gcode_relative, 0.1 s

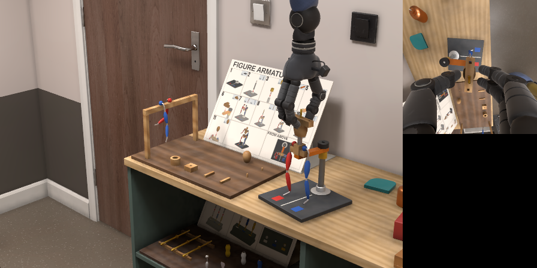R 635 -870 258, 0 -1 -100, -95 32 0, 35, tips 0 -30 177, 15 28 178, -15 28 178. Base. Camera -822 -1634 825, 75 56 -35, 60 -80 -1

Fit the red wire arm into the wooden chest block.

G91 G1 X-0.1 Y0.9 Z2.4 A-0.2 B0.1 C0.0 S35.4
